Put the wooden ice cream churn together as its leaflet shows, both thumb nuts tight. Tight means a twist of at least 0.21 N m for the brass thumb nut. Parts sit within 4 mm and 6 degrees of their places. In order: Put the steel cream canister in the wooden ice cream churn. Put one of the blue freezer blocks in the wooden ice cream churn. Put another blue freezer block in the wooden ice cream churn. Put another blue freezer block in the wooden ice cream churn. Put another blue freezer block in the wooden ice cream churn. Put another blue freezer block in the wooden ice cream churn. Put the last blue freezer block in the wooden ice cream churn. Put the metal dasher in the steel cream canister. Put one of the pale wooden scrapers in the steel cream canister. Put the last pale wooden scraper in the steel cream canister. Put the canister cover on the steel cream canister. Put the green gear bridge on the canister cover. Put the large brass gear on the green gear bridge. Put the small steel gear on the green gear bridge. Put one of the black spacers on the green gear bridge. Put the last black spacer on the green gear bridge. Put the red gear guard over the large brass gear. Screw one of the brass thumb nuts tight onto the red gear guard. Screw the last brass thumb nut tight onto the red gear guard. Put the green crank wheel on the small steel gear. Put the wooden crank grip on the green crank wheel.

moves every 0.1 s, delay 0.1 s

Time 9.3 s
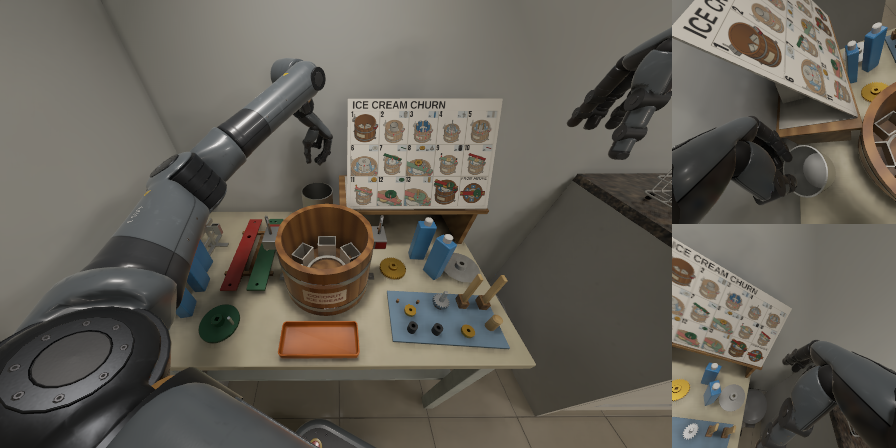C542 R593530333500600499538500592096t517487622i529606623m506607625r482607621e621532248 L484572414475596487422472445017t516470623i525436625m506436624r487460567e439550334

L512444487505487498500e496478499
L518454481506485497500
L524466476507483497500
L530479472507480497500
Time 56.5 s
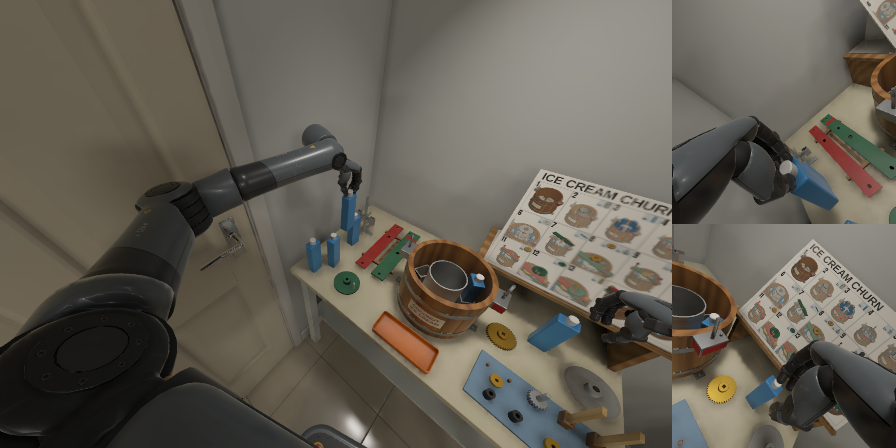C542 R643620305500600500539500592026t517525624i525568624m506568624r487540567e625548196 L512599411502600500429501429012t516469623i525438625m506443624r487458557e431560331

L505460489500498501500e499482501
L510475481500497500500e495487499
L516489469500495500500
L522496458500493500500
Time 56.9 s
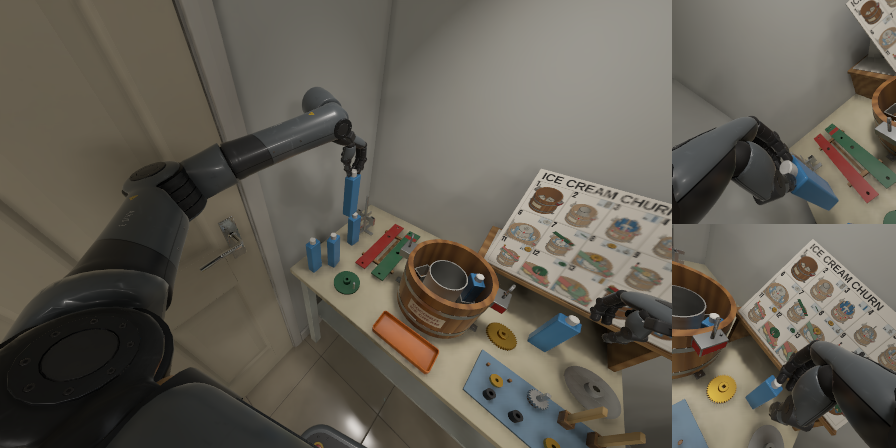C542 R643620305500600500539500592026t517525624i525568624m506568624r487540567e625548196 L515583405501600500432501427012t516469623i525438625m506443624r487458557e429554331

L529499452499491500500
L535499449499491500500
L540499451500491500500
L544500455500490500500
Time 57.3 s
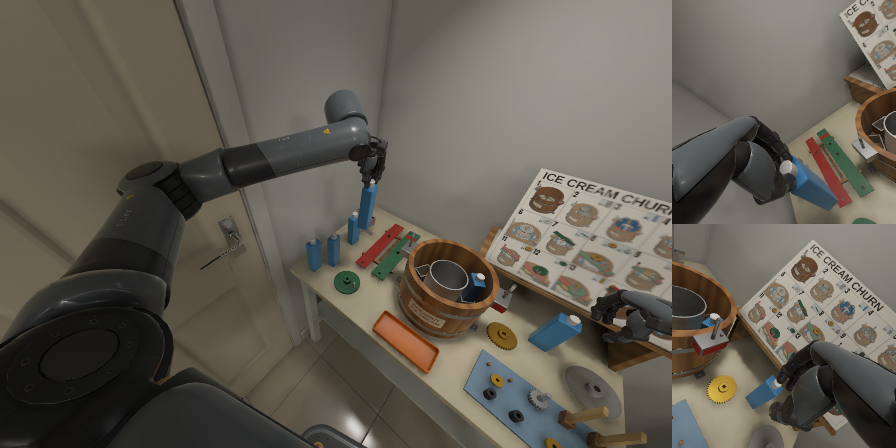C542 R643620305500600500539500592026t517525624i525568624m506568624r487540567e625548196 L529583384501600501442501418011t516469623i525438625m506443624r487458557e432555332

L548500461499490500500
L551500465499491500500e547500508
R500500500 L552499470500491500500e551496505
L550499474500491500500e551496501
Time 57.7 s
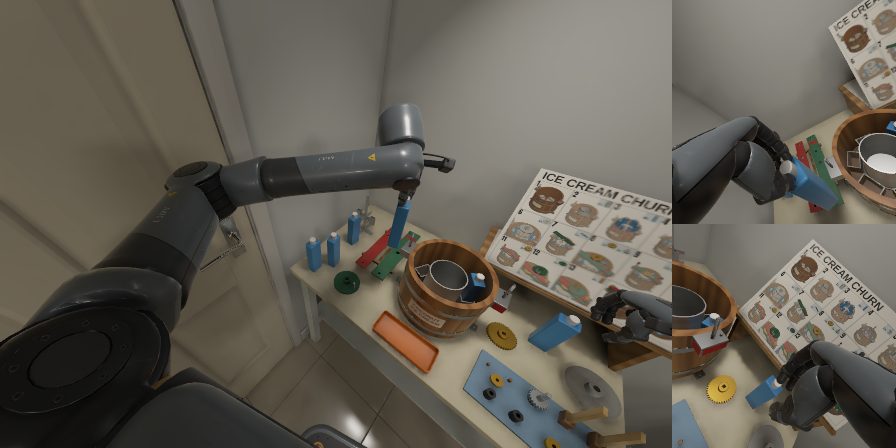C542 R643620305500600499539500592026t517525624i525568624m506568624r487540567e625548196 L550584367501600500455501411011t516469623i525438625m506443624r487458557e453556335

L540502480500493500500e542499498
L528506487500496500500e530500497
L515520493500498500500
L506535497
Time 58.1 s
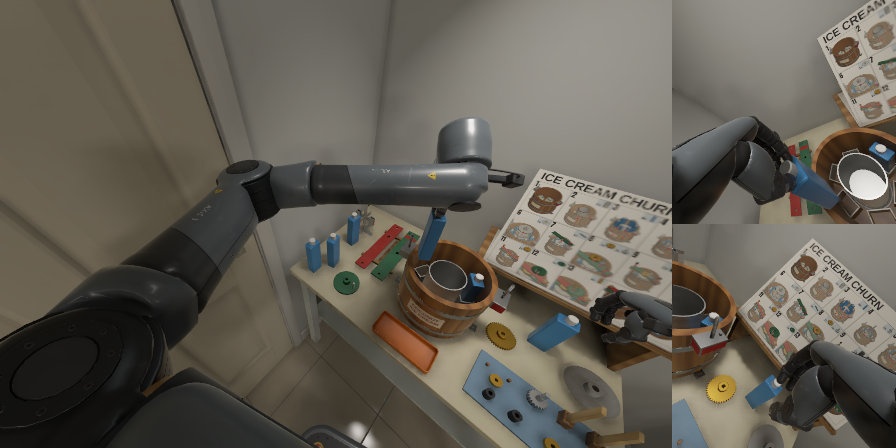C542 R643621305500600500539500592026t517525624i525568624m506568624r487540567e624548196 L566586360500600500464500407011t516469623i525438625m506443624r487458557e466557335

L501550499500499499500
L499558500e497525497
L499556499500499500500e498523496
L500547499t502480493i499513495m500509496r500499500e499521495
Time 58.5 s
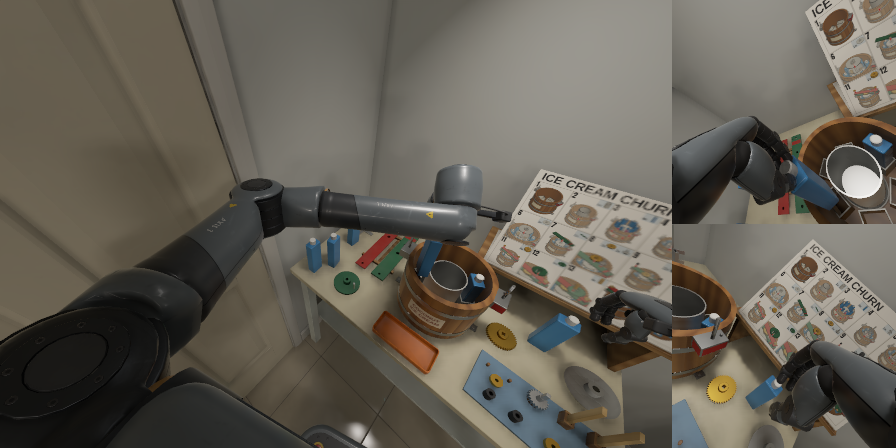C542 R643620305500600500539500592026t517525624i525568624m506568624r487540567e625548196 L567609360501600500465500406011t516469623i525438625m506443624r487458557e466567333

L500533499e500515496
L499521499e499509498
L499509500
L499502500
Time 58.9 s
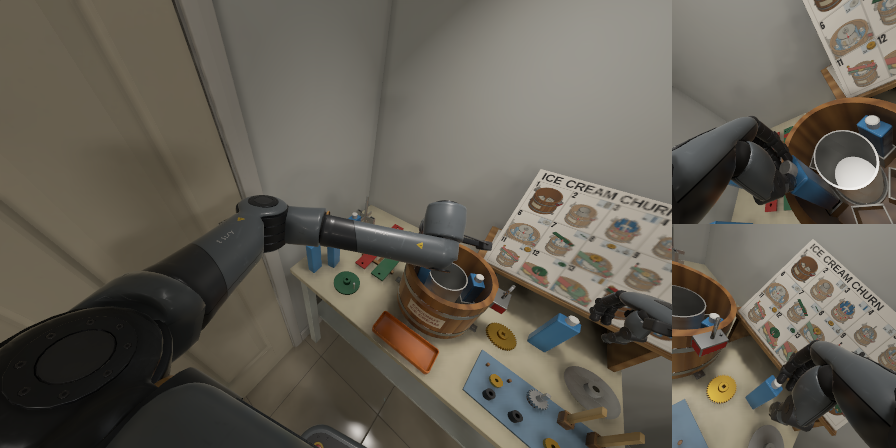C542 R643620305500600500539500592026t517525624i525568624m506568624r487540567e625548196 L567623360500600500466500406011t516469623i525438625m506443624r486457557e466572332

hold
hold
hold
L498500499501499499500
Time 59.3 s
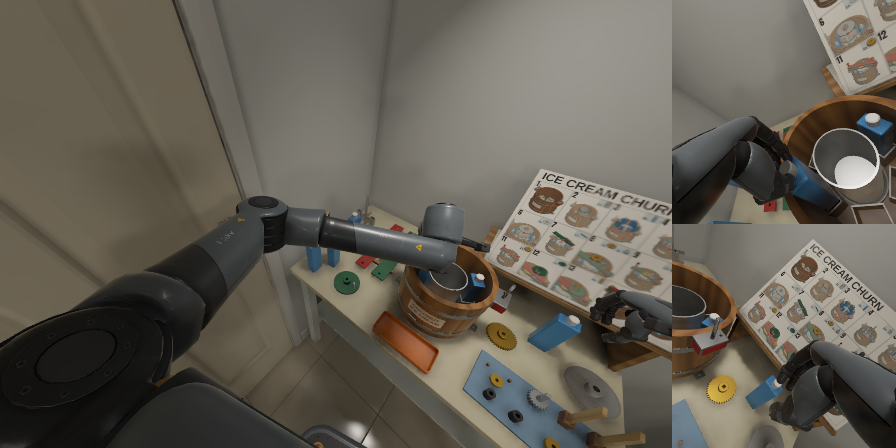C542 R643620305500600500539500592026t517525624i525568624m506568624r487540567e625548196 L567623360501600500466500406011t516469623i525438625m506443624r486457557e466572332

L496503499502499498500
L496506499502500499500
L497508499501500499500
L498514499
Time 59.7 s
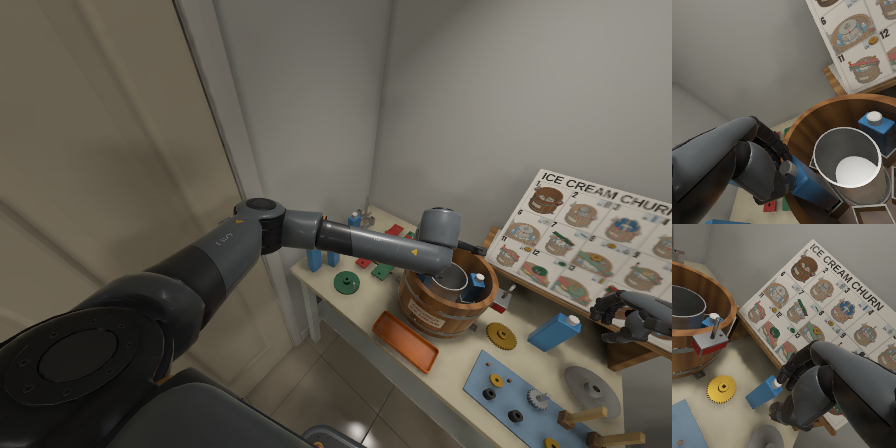C542 R643620305500600500539500592026t517525624i525568624m506568624r487540567e625548196 L566625360502600503467503406011t516469623i525438625m506443624r486457557e465574332

L499520499
L500526499
L500528500501500500500e503511495
L499523500e502507497
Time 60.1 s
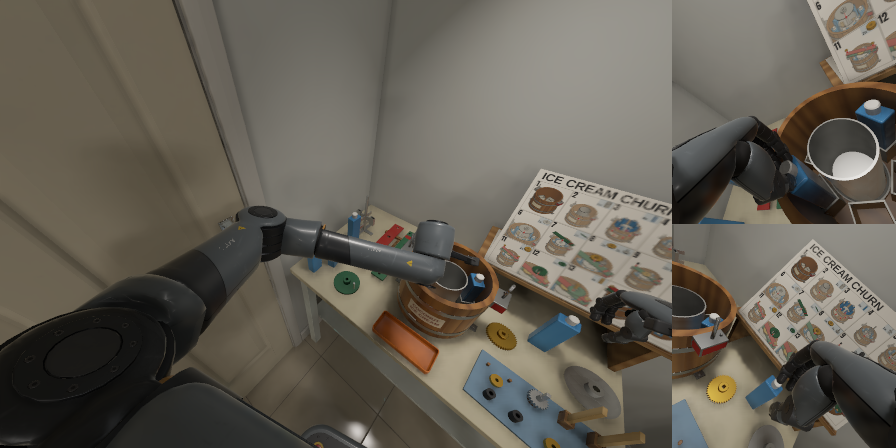C542 R643620305500600500539500592026t517525624i525568624m506568624r487540567e625548196 L566635359503600503467503406011t516469623i525438625m506443624r486457557e465579330

L500514500
L500505500
hold
hold
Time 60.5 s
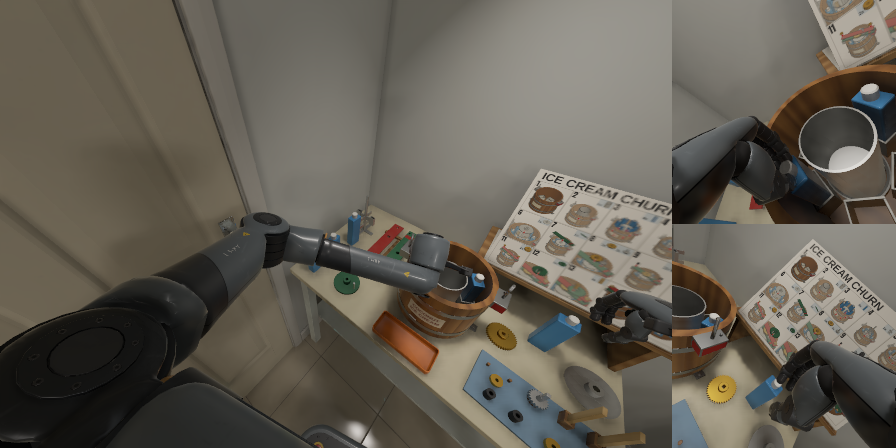C542 R643620305500600500539500592026t517525624i525568624m506568624r487540567e625548196 L566640360503600503467504406011t516469623i525438625m506443624r486457557e466580329

hold
L499501500t501490497i499507498m500504498
Lt500501500i500501500m500501500
Li500499500m500499500
Lt500501500i500498500m500498500
Lt500501500i500498500m500497500
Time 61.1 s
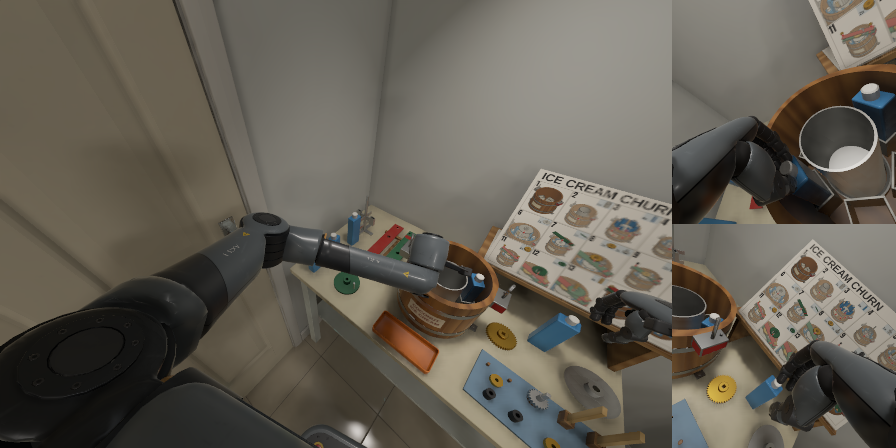C542 R643620305500600500539500592026t517525624i525568624m506568624r487540567e625548196 L566640360503600503467504406015t516471623i525436625m506442624r486457557e465580329

Lt500502500i500497500m500497500
Lt500506500i501495500m500490500r500502504
Lr500502506
Lt501504500i500498500m500494500r500502507
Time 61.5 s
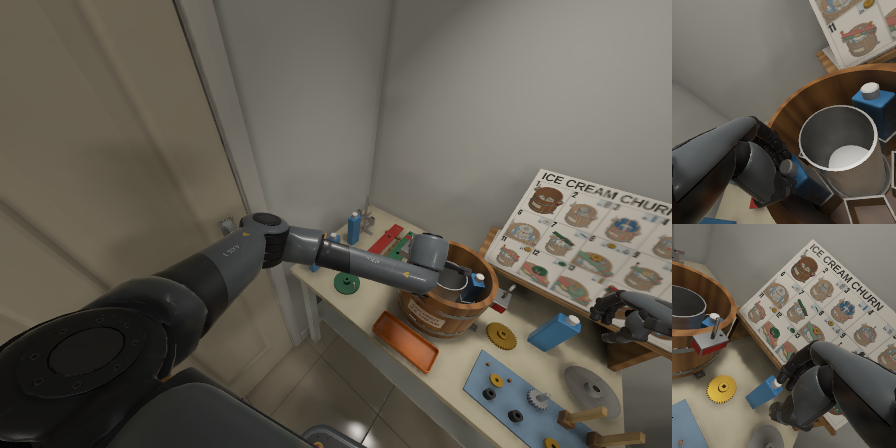C542 R643620305500600500539500592026t517525624i525568624m506568624r487540567e625548196 L566640360503600503467504406026t516475623i525432625m506434624r487459560e465580329

Lt501500500r500501505
L500495500t501498500r500501504
L500487499
L500475500t500503501i500497500m500496501r500500502
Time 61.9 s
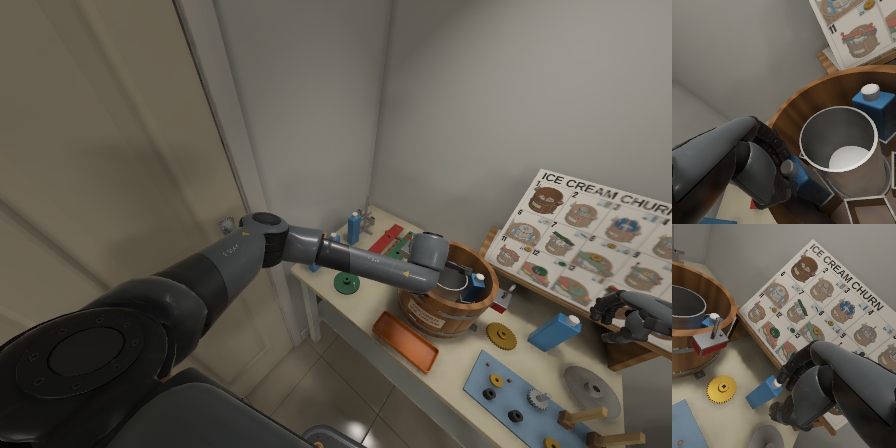C542 R643620305500600500539500592026t517525624i525568624m506568624r487540567e625548196 L566638359503600503467504406027t517475623i525431625m506432624r487460566e465579330

L500462500
L500451500t500503500i500497500m500496500e499477508
L500444500e500473508
L500444500e501476506
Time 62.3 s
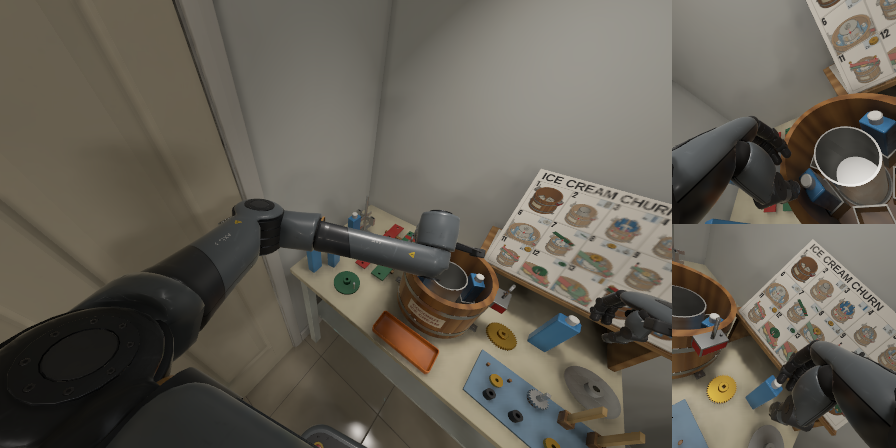C542 R643620305500600500539500592026t517525624i525568624m506568624r487540567e625548196 L566618360503600504467504406033t517478624i526428625m506428625r487460567e464570333

L500451500e502478505
L500464500
L500480500
L500491500
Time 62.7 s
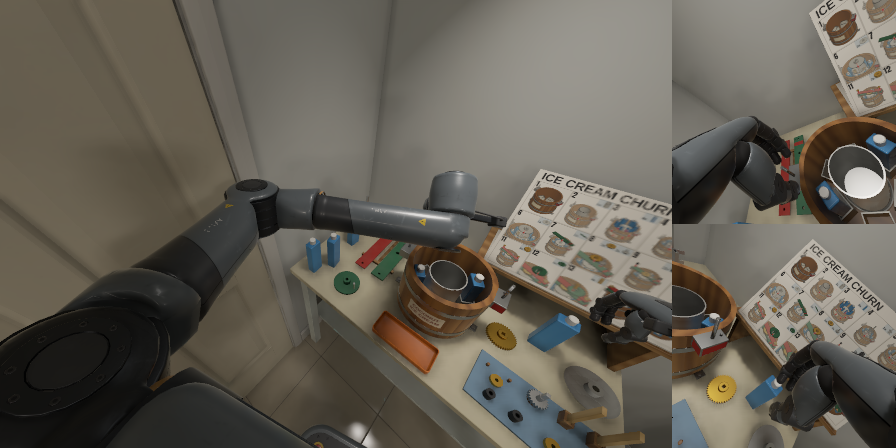C542 R643620305500600500539500592026t517525624i525568624m506568624r487540567e625548196 L566602359503600503467504406034t517478623i526428625m506428624r487460567e464564334

hold
hold
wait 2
L500501501499501500500e499505499
L499501503498504500500e497512498
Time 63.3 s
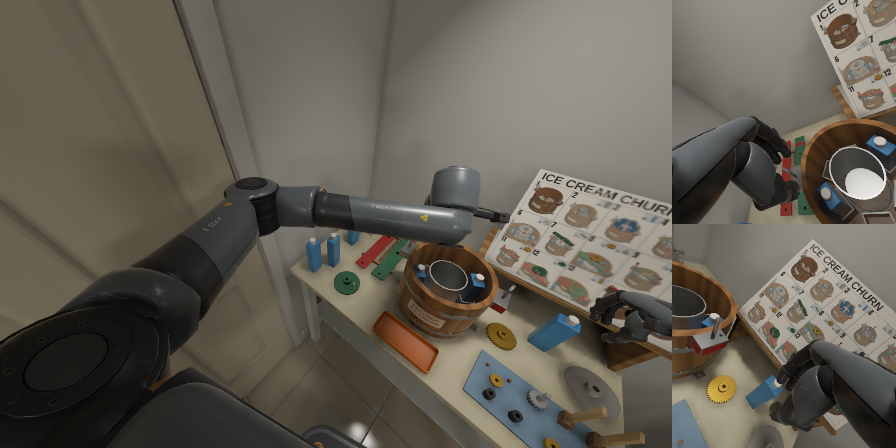C542 R643620305500600500539500592026t517525624i525568624m506568624r487540567e625548196 L566601359503600503466504406034t517478623i526428625m506428624r487460567e464564334

L498501505497507499500e494518497
L494503510496510499500e491525495
L489504516496511498500e488532492
L482507523497511497500e485538488
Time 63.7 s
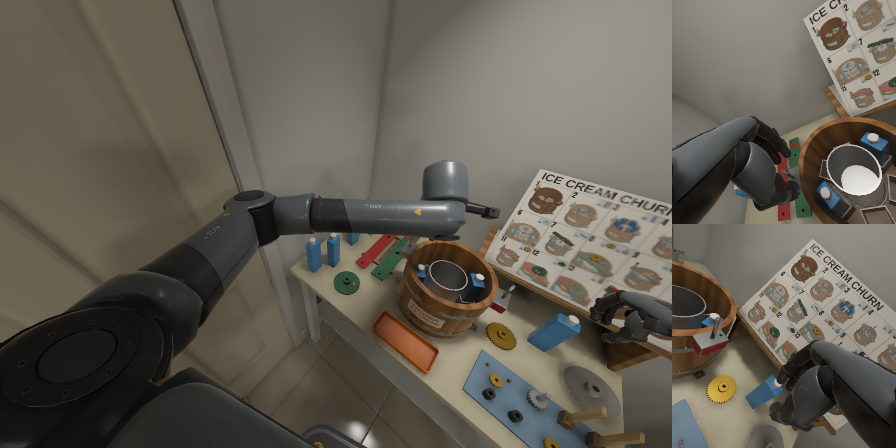C542 R643620305500600500539500592026t517525624i525568624m506568624r487540567e625548196 L564602363504600497455499411034t517478623i526428625m506428624r487460567e461575332

L473511530498511497500e483540485
L462517536499510497500e480541481
L451524540500508498500e478541477
L440530541502506499500e478538474
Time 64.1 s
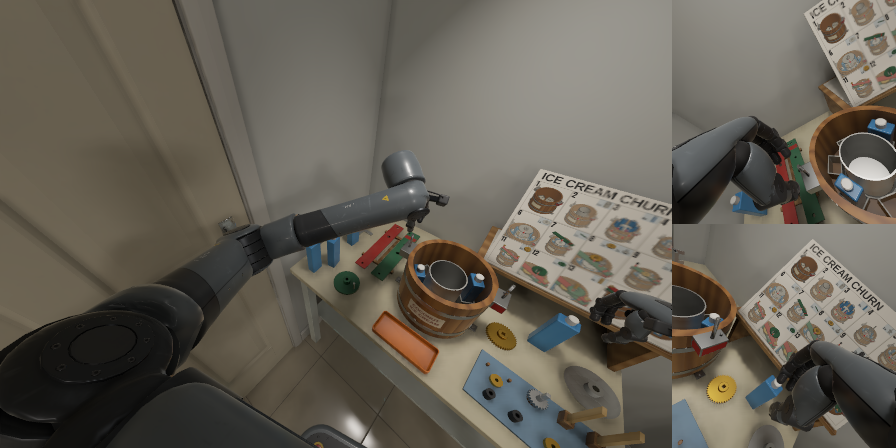C542 R643620305500600500539500592026t517525624i525568624m506568624r487540567e625548196 L550608376508599493441499419034t517478623i526428625m506428624r487460567e452593324

L432535539504505501500e478535472
L429538534504503502500e479531472
L429538527504501504500e481525473
L434535519503500505500e484520475
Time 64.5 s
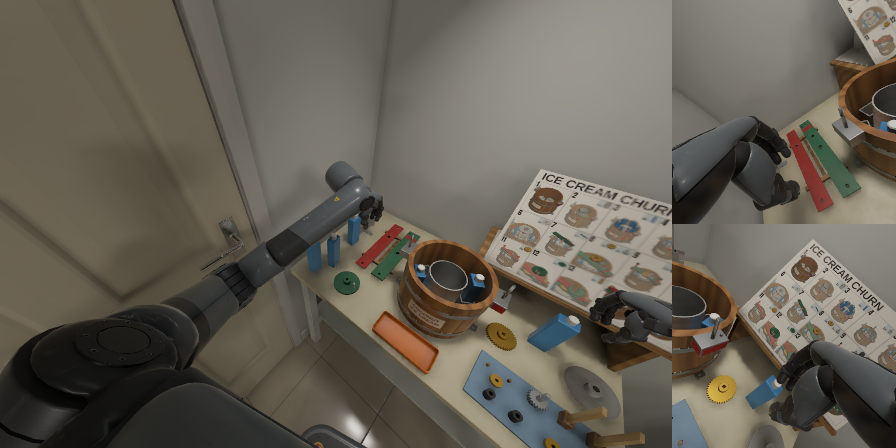C542 R643620305500600500539500592026t517525624i525568624m506568624r487540567e625548196 L520624393507600497437502423034t517478623i526428625m506428624r487460567e443606311

L445528512503500504500e487515480
L461520507502500503500e491510486
L479511503501500503500e495504493
L493504501e498501498
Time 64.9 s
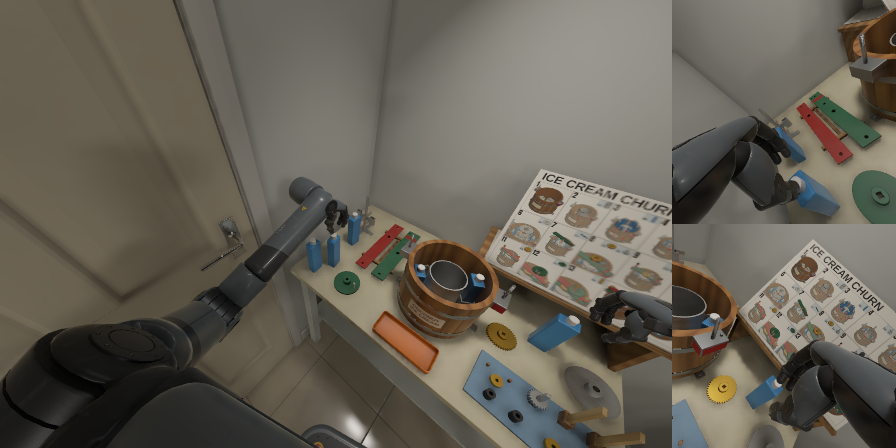C542 R643620305500600500539500592026t517525624i525568624m506568624r487540567e625548196 L498635397502600501436501423034t517478623i526428625m506428624r487460567e439611304

hold
hold
hold
L500509500500499499500
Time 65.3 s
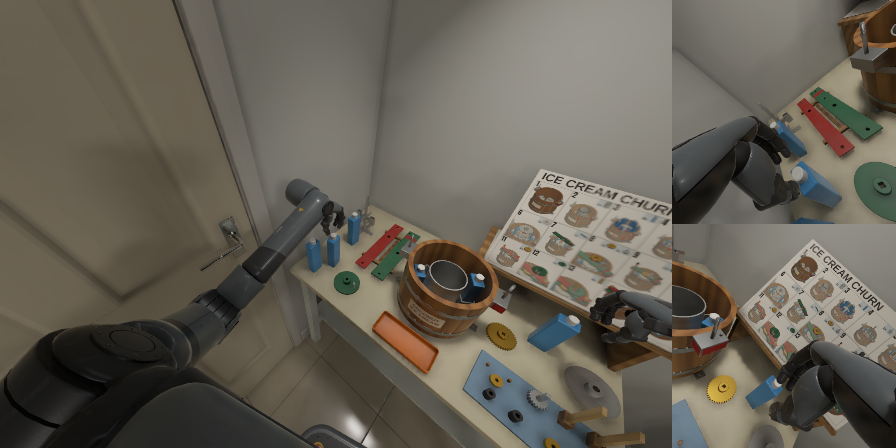C542 R643620305500600500539500592026t517525624i525568624m506568624r487540567e625548196 L497635397500600501436501423034t517478623i526428625m506428624r487460567e438611305

L501519501
L501521501
L501516500t500497500i500504500m500503500
L501509499t500495500i499506500m500505500
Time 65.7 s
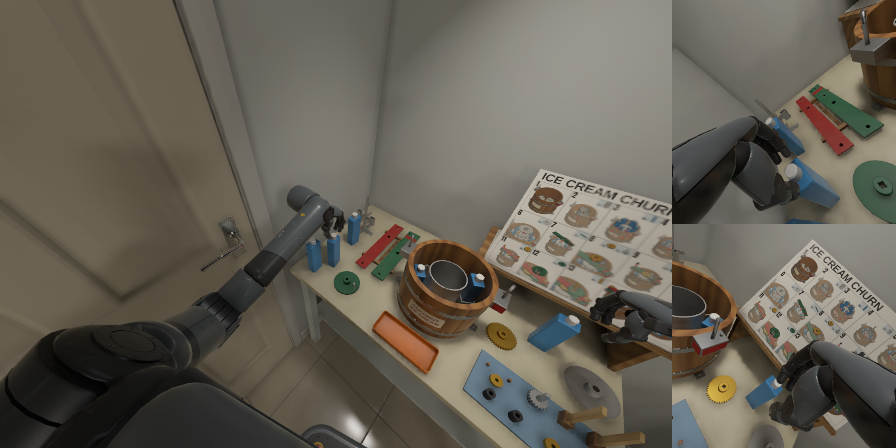C542 R643620305500600500539500592026t517525624i525568624m506568624r487540567e625548196 L498643398501600501437501422034t517478623i526428625m506428624r487460567e439612303

hold
Lt500496500i499506500m500505500
Lt500497500i499506500m500505500
Lt500497500i499506500m500505500
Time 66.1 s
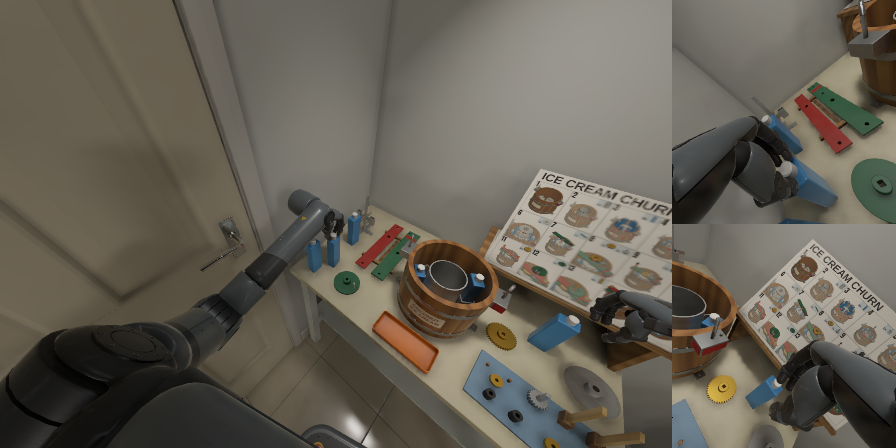C542 R643620305500600500539500592026t517525624i525568624m506568624r487540567e625548196 L498644398501600501437501422022t517473623i525435625m506433625r487460567e439613303

Lt500497500i499507499m500505500
Lt500501500i500501499m500505500
L499500500m500505500
Lm500505500
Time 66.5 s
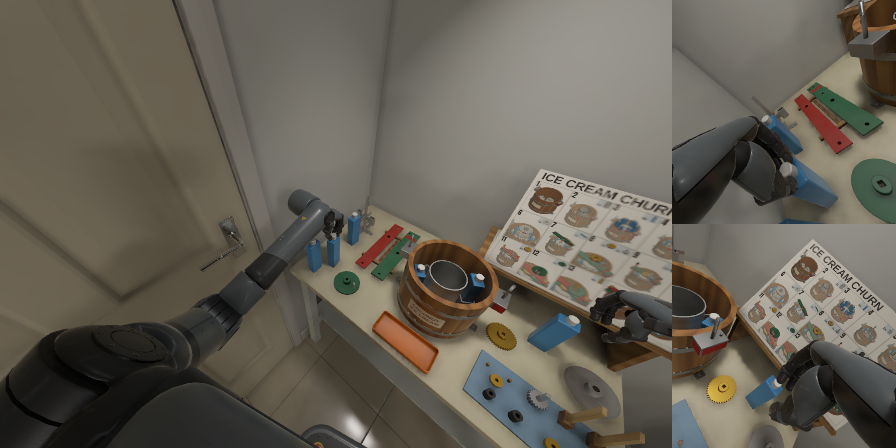C542 R643620305500600500539500592026t517525624i525568624m506568624r487540567e625548196 L498644398501600501437501422017t517473624i525439625m506440625r487460567e439613303

Lm500505500
L500500500t500495499i500502500m500502499
Lt501487497i500505499m500504498r500500498
Lm500502498r500500497
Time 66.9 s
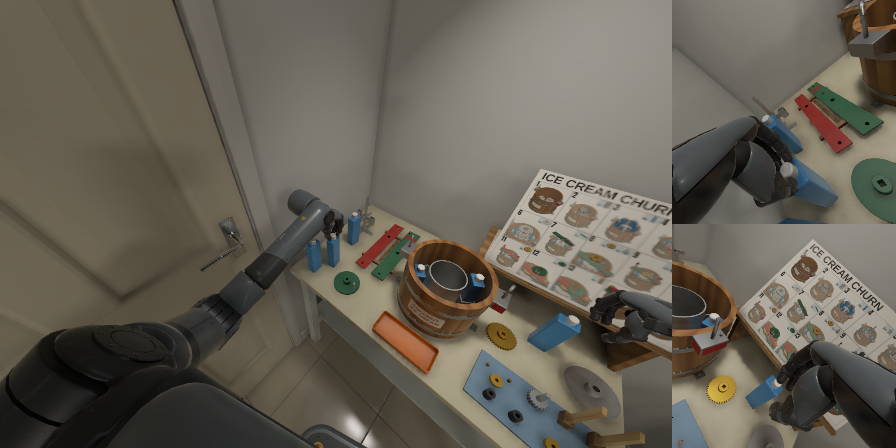C542 R643620305500600500539500592026t517525624i525568624m506568624r487540567e625548196 L498644398501600501437501422016t517473623i525439625m506443625r487460567e439612303

Lt501487497i500506498m500504497
Lt501486496i499508497m500506496r500500497
L500498500t501486496r500500497
L500491500t501485496i499509497m500507497
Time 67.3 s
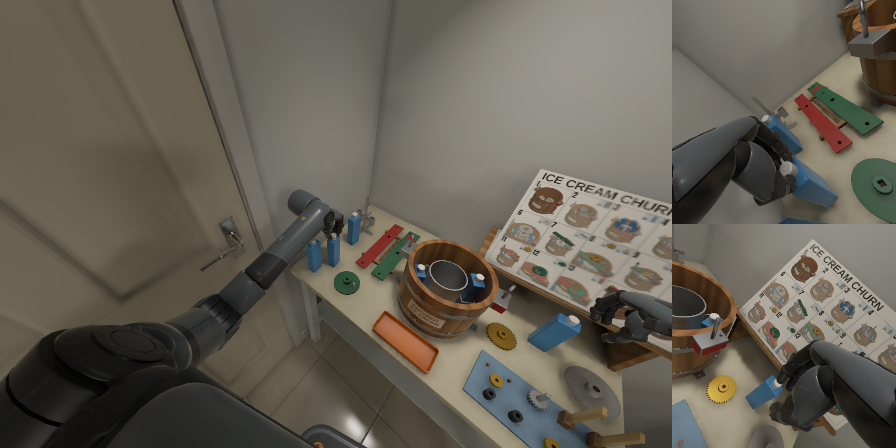C542 R643620305500600500539500592026t517525624i525568624m506568624r487540567e625548196 L498644398501600501437501422013t517470623i525439624m506443624r487460562e439612303

L500481500500501500500r500500497
L500466500t502483495i499510497m500508497
L500452500500502500500t503480494i499512496m500509496r500499497
L500442500500503500500t503478493i499513496m500510496
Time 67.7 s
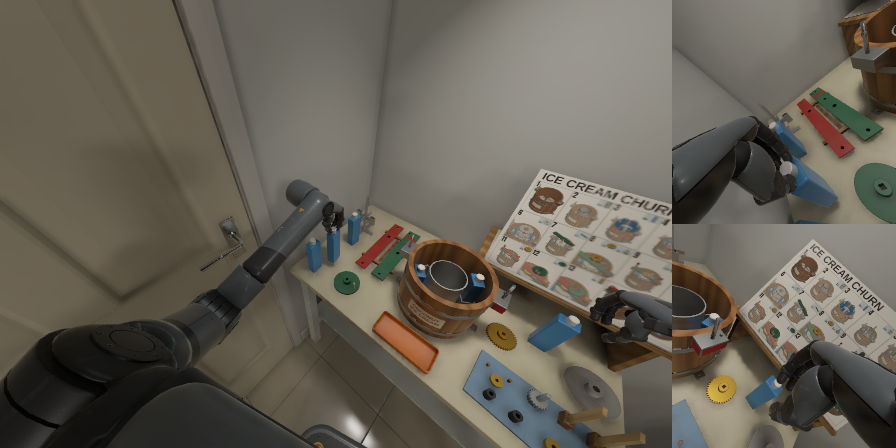C542 R643620305500600500539500592026t517525624i525568624m506568624r487540567e625548196 L498630398501600501436501424012t517470623i525439624m506443624r487459559e439610306

L500437499500503500500r500499498
L501435499500503500500r500499498
L502435499499503500500i499513495
L506435498499504500500
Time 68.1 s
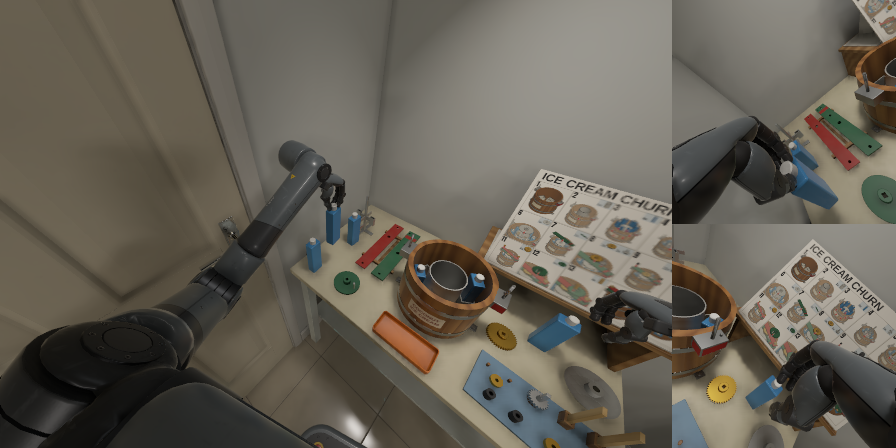C542 R643620305500600500539500592026t517525624i525568624m506568624r487540567e625548196 L498603397501600501432501427012t517470623i525439625m506443624r487458557e440601316

L512437496500505500500
L520441494500507500500
L529448492500508500500
L538462490500509500500
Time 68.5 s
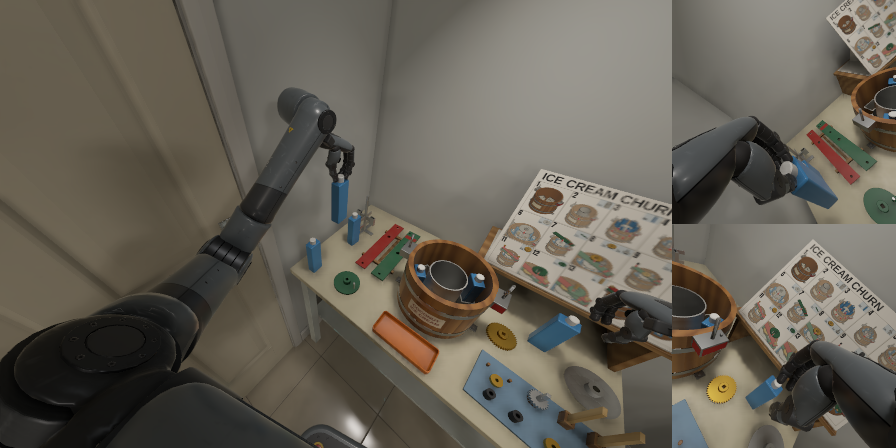C542 R643620305500600500539500592026t517525624i525568624m506568624r487540567e625548196 L507577395501600501425501434012t517470623i525439625m506443624r487458556e447588326

L546476487499510500500
L552488485499511500500
L557496484500511500500
L559499483501512499500
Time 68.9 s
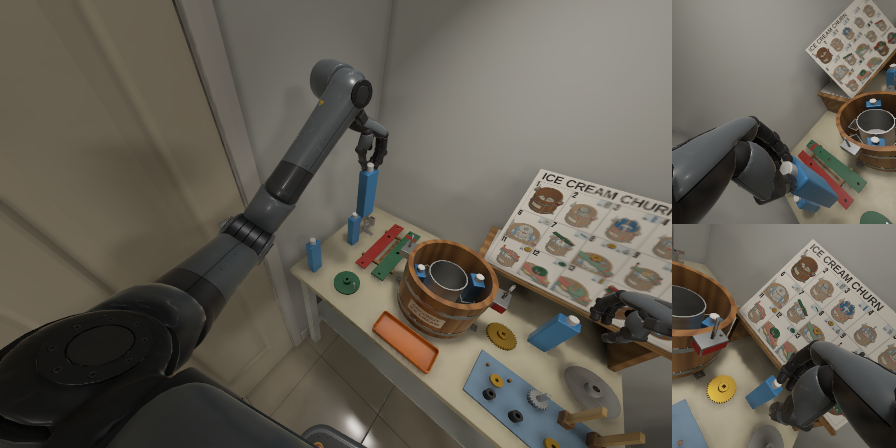C542 R643620305500600500539500592026t517525624i525568624m506568624r487540567e625548196 L529571389501600499415500447012t517470623i525439625m506443624r487458556e460580330

L559499483501512499500
L559499483500512499500
L559499483500512500500
L558499484500511500500
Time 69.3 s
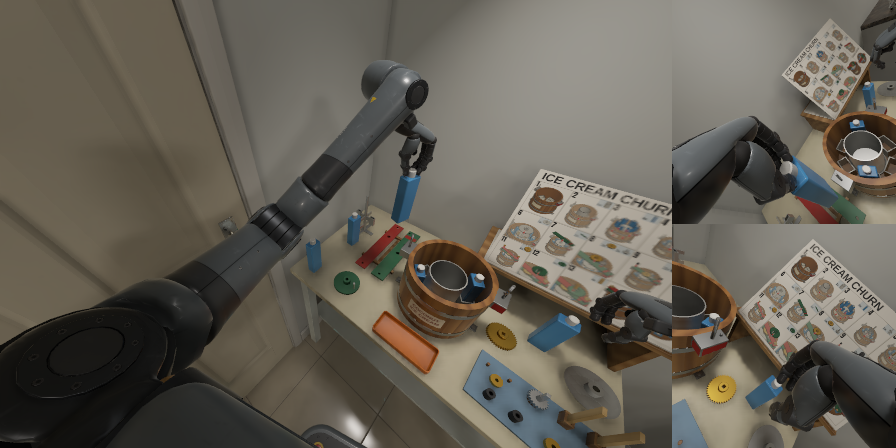C542 R643620305500600500539500592026t517525624i525568624m506568624r487540567e625548196 L556571382500600499407500464012t517470623i525439625m506444624r487458556e476573329

L555499485500510499500
L546501487501509499500
L535505489501507499500e518484495
L523517493500505499500e505495497
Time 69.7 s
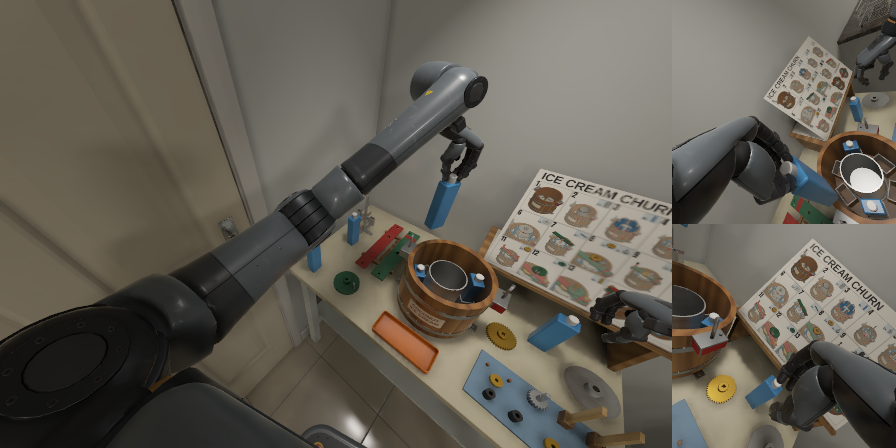C542 R643621305500600500539500592026t517525624i525568624m506568624r487540567e624548196 L577572376500600499403500477012t517470623i525439625m506444624r487458556e488564327

L512531497500503499500e496506501
L505547500500502499500e491521499
L501558501e490529497
L500563500500501499500e491532494
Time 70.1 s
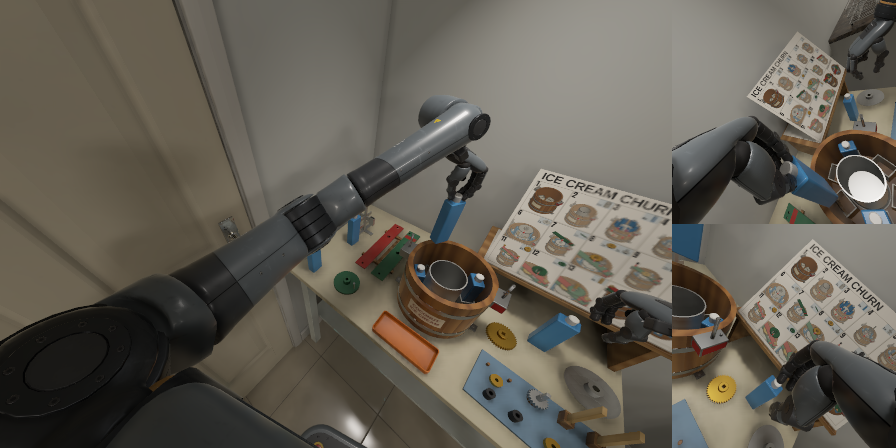C542 R643620305500600500539500592026t517525624i525568624m506568624r487540567e625548196 L581591375500600499402500481012t517470623i525439625m506444624r487458556e486571326

L500562500e491526495
L499556500e492518497
L499546500500501500500e496513496
L499533500
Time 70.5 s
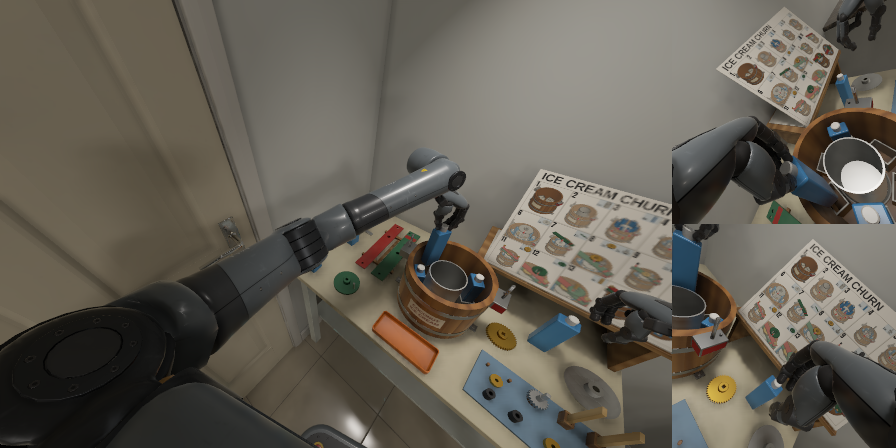C542 R643620305500600500539500592026t517525624i525568624m506568624r487540567e625548196 L581616376501600499402500482012t517470623i525439625m506444624r487458556e483580324

L499521500
L500508500
hold
hold
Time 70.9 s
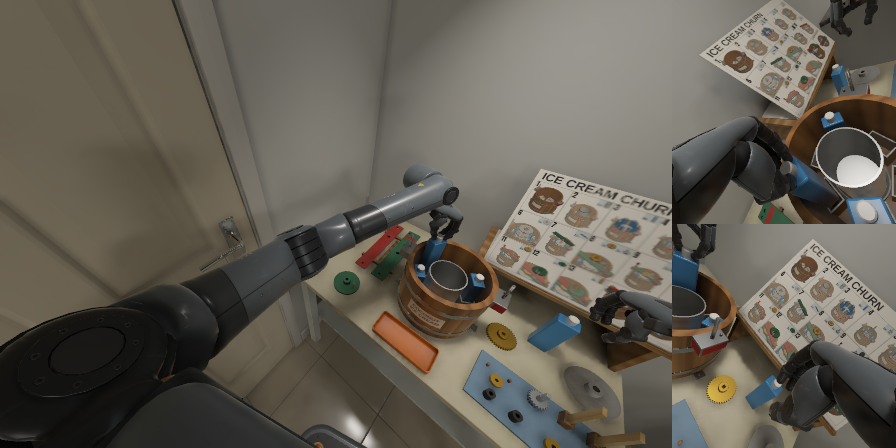C542 R643620305500600500539500592026t517525624i525568624m506568624r487540567e625548196 L581622376501600499402500482012t517470623i525439625m506444624r487458556e484582323

hold
L499499500
hold
L499501499501500499500
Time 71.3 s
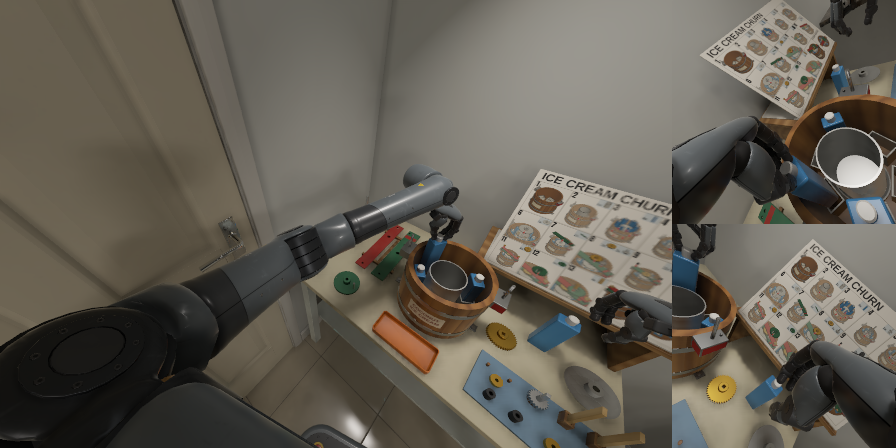C542 R643620305500600500539500592026t517525624i525568624m506568624r487540567e625548196 L581622376501600499402500482012t517470623i525439625m506444624r487458556e484582323

L498504498
L498507498501500499500
L499508499
L499512500
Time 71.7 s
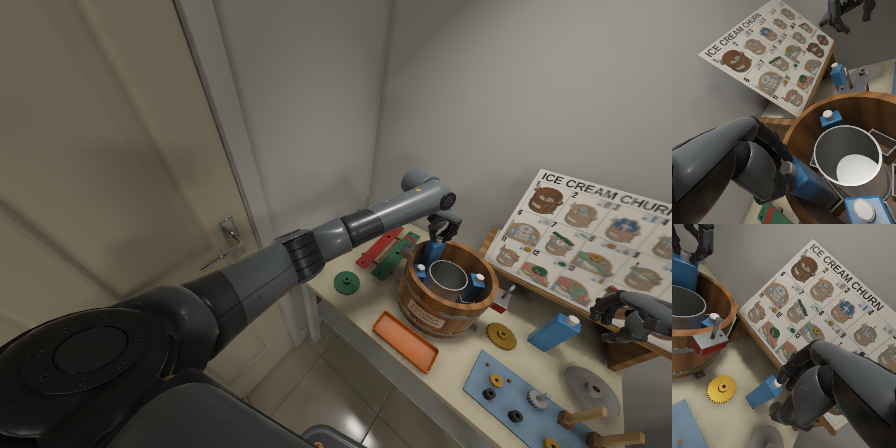C542 R643620305500600500539500592026t517525624i525568624m506568624r487540567e625548196 L580625375502600500402502482012t517470623i525439625m506444624r487458556e482584322

L500517500
L500523500
L500527499
L500524499
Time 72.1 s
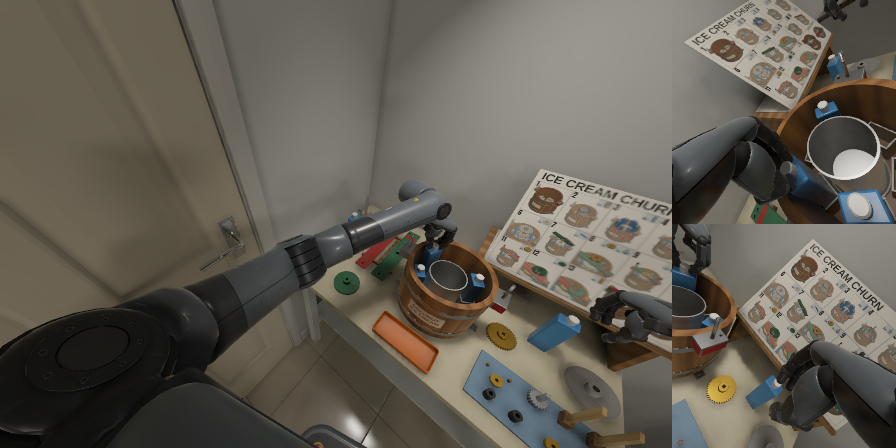C542 R643620305500600500539500592026t517525624i525568624m506568624r487540567e625548196 L580635375502600500402502482012t517470623i525439625m506444624r487458556e483587320

L499516500
L500508500
hold
hold
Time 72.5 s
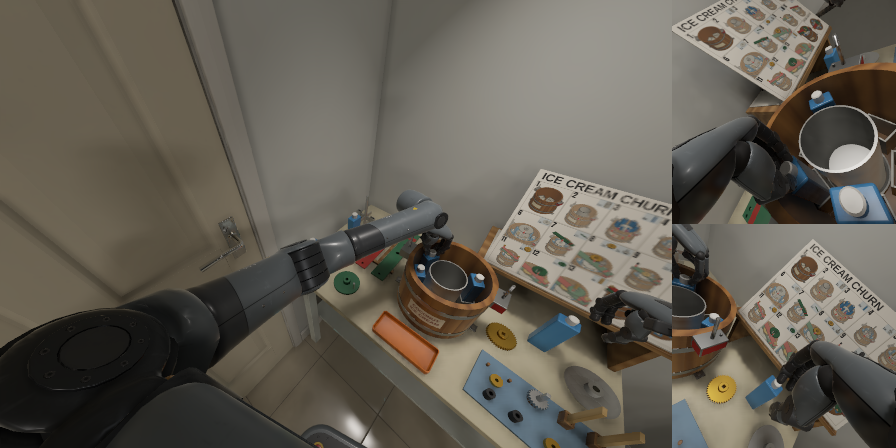C542 R643620305500600500539500592026t517525624i525568624m506568624r487540567e625548196 L580640375502600500402502482012t517470623i525439625m506444624r487458556e485588319

hold
Lt502484495i499510497m500506497r500499500
Lt501494499i500503499m500502499r500499500
Lt500501500i500499500m500499500r500501500
Lt500501500i500499500m500499500r500501500
Lt500502500i500498500m500498500
Lt500502500i500498500m500498500
Lt500505500i501495500m500492500r500500502
Lm500490500r500501505
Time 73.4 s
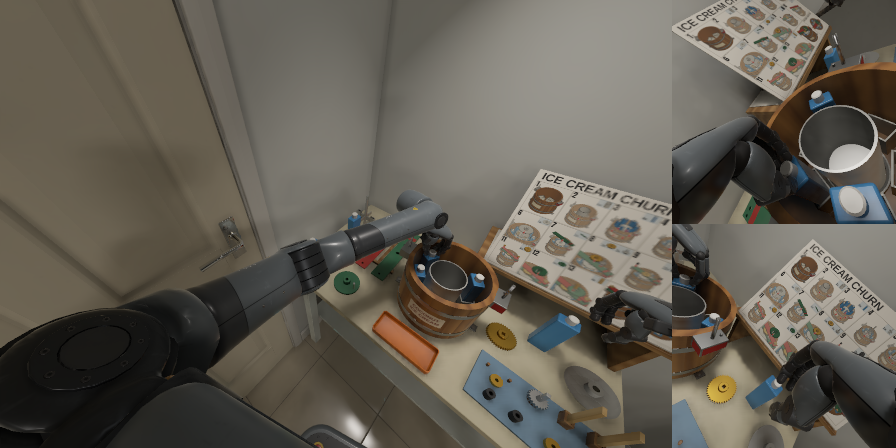C542 R643620305500600500539500592026t517525624i525568624m506568624r487540567e625548196 L580640375502600500402502482020t517474624i525435625m506439625r487458557e485588319

Lt500502500m500492500r500501507
Lt500499500r500502506
R500500501500499500500t500497500i500503500m500504500 L500499500r500501505
R503500504500494500500i500504500 L500491500
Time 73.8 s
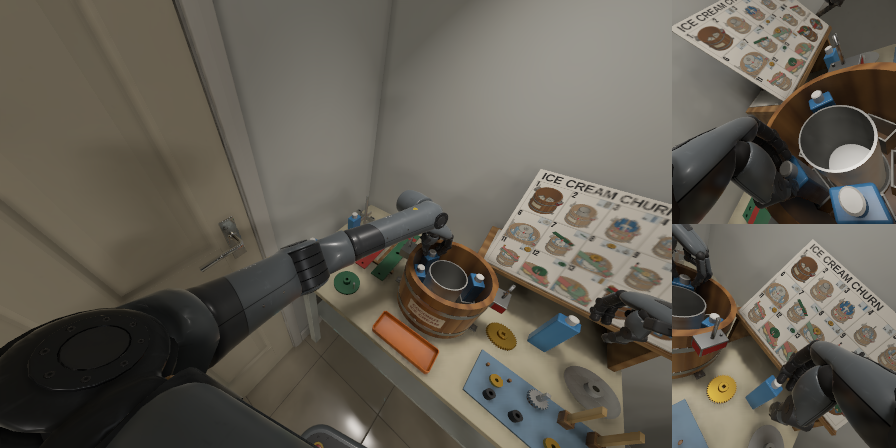C542 R643620306500600500538500592027t517525624i525568624m506568624r487540567e625548196 L580640375502600500402502482027t517475624i525432625m506432625r487460564e485588319

R507500507500488500500t500497500m500504500 L500481500r500500502
R511500510500481500500 L500467500500498500500
R514501513500475500500 L499458500500496500500r500500501
R515502516500470500500 L493458500500494500500
